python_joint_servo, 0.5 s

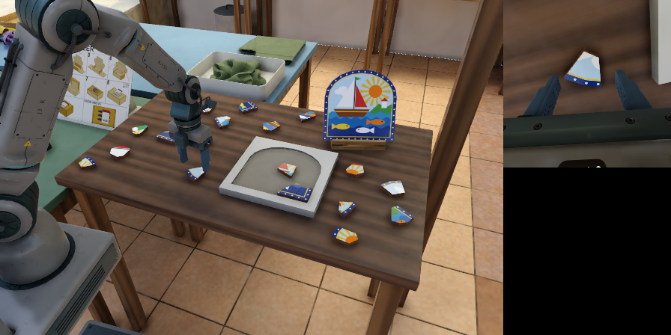R joints 53 27 29 117 -20 41 6, 442 -220 49, 0 -1 -100, -31 -95 1, 69. Torso joints 502. Base. Camera -323 -623 690, 75 23 -62, 27 -96 -3
arm.servo_j([0.929, 0.475, 0.497, 2.038, -0.353, 0.709, 0.104])
arm.gripper.move(0.069)
torso.move(0.502)
base.move(0.000, 0.000, 0.000)

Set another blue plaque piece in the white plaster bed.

arm.servo_j([0.911, 0.499, 0.496, 2.059, -0.374, 0.666, 0.096])
